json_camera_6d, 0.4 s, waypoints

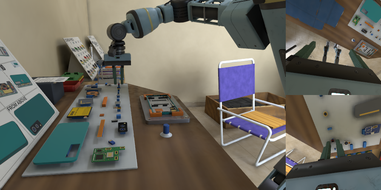R -107 -60 886, 1 96 30, -99 4 -9, 18. L 92 -126 208, 1 96 30, -35 -27 90, 110. Base. Camera 226, -1 -96 -30
{"right": {"position": [-0.107, -0.060, 0.886], "rotation": [0.101, 0.293, -0.951, -0.995, 0.038, -0.094], "gripper": 0.018}, "left": {"position": [0.092, -0.126, 0.208], "rotation": [-0.936, 0.110, -0.333, -0.351, -0.274, 0.895], "gripper": 0.110}, "base": [0.000, 0.000, 0.000]}

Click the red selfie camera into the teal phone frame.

{"right": {"position": [-0.107, -0.060, 0.887], "rotation": [0.092, 0.285, -0.954, -0.996, 0.034, -0.086], "gripper": 0.015}, "left": {"position": [0.092, -0.126, 0.208], "rotation": [-0.936, 0.110, -0.333, -0.351, -0.274, 0.895], "gripper": 0.110}, "base": [0.000, 0.000, 0.000]}
